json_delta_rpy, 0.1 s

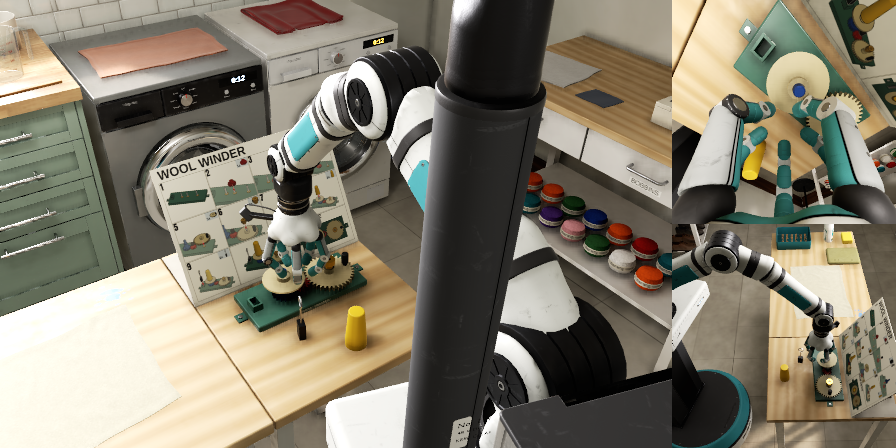R 672 136 114, 0 0 -100, 11 -99 0, 44, tips 0 -30 147, 28 -9 147, 17 25 147, -18 25 146, -29 -9 147. Base. Camera -314 341 960, 77 -23 -59, -28 -96 0

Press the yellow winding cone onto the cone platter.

{"arm": {"position": {"x": -19.9, "y": -13.2, "z": 1.3}}}
